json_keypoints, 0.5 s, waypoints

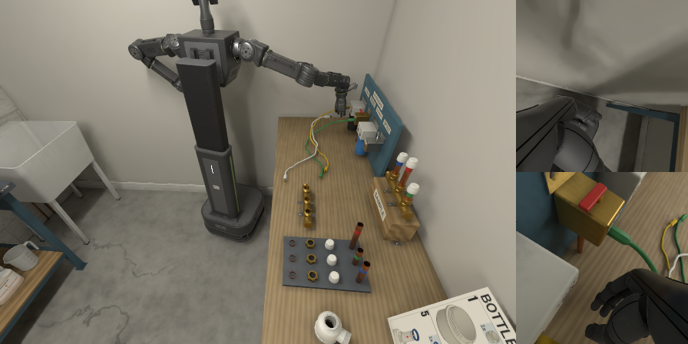R 334 -696 988, 56 -5 -83, -82 -17 -54, 16, tips 13 25 105, 21 53 106, 5 55 106, -9 34 53, -18 34 48. L 164 166 1020, -7 -96 -28, -46 -22 86, 81, tips 13 10 103, 18 -89 104, 3 -90 105, -11 -90 102, -24 -88 86. Base. Camera -1110 -741 1723, 68 31 -66, 37 -93 -5
{"right": {"points": [266.6, -690.0, 1087.8, 348.5, -692.4, 998.2, 318.6, -698.8, 978.5], "thumb": [13.1, 24.7, 104.9], "index": [21.0, 52.7, 106.1], "middle": [5.3, 54.7, 105.7], "ring": [-8.7, 34.3, 53.3], "little": [-18.1, 34.2, 47.6]}, "left": {"points": [172.8, 280.7, 1053.7, 140.9, 154.8, 1062.9, 187.5, 176.9, 976.5], "thumb": [12.7, 10.3, 103.3], "index": [17.7, -89.0, 104.3], "middle": [3.4, -89.5, 105.2], "ring": [-10.5, -90.1, 102.1], "little": [-23.6, -87.9, 85.7]}, "base": [0.0, 0.0, 0.000]}

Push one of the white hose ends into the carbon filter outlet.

{"right": {"points": [210.1, -655.8, 1035.9, 318.8, -621.6, 990.9, 293.9, -632.1, 949.8], "thumb": [13.0, 18.4, 104.1], "index": [19.6, 60.3, 105.2], "middle": [5.5, 60.0, 105.1], "ring": [-8.7, 34.4, 55.3], "little": [-18.3, 33.1, 49.5]}, "left": {"points": [171.9, 280.7, 1053.8, 140.0, 154.8, 1063.0, 186.7, 176.9, 976.7]}}
